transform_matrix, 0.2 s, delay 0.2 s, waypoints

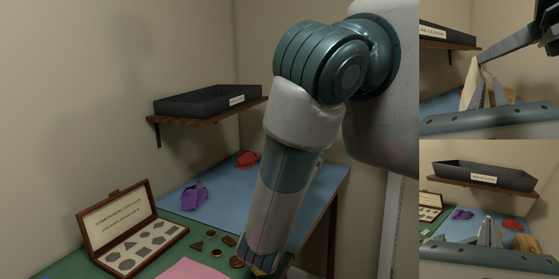R 587 -165 311, 79 42 -44, 47 -88 0, 2. L 576 -180 242, 85 -53 -4, -51 -84 20, 21. Base. Camera -258 605 589, 85 -44 -30, -48 -87 -8
right matrix: 0.387 0.472 0.792 0.587 0.204 -0.882 0.425 -0.165 0.899 -0.002 -0.438 0.311; gripper: 0.002
left matrix: 0.138 -0.511 0.849 0.576 0.154 -0.835 -0.528 -0.180 0.978 0.204 -0.036 0.242; gripper: 0.021
base: 0.000 0.000 0.000

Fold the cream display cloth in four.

right matrix: 0.390 0.471 0.791 0.586 0.208 -0.882 0.423 -0.164 0.897 0.000 -0.442 0.311; gripper: 0.000
left matrix: 0.136 -0.509 0.850 0.601 0.154 -0.837 -0.526 -0.196 0.979 0.202 -0.036 0.242
